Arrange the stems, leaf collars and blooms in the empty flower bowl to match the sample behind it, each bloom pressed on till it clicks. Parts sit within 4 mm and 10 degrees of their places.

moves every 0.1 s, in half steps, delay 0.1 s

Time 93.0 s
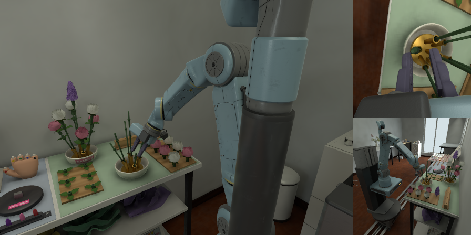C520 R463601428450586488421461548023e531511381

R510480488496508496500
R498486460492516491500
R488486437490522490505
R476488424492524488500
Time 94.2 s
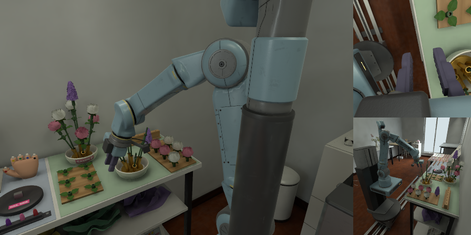C520 R444597396465593493448487585028e526510370

R414540493493528490500
R416542504496528490500
R416546513496528490500
R423546520495526491500
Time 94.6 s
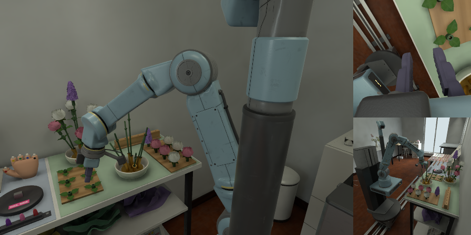C520 R425606394472596495467495594028e507517377

R428544526496524493500
R444540525499522493500
R464530517499518496500
R478522509499510499500
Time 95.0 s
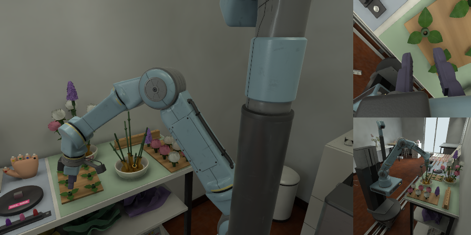C520 R409616399478597497484499599028e490527382

R489518505499504499500
R496510501
hold
hold
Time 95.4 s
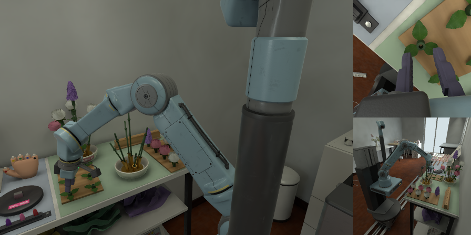C520 R406620400479598497489501599028e486530383

R500510503
R498520504
R496522507
R494518505
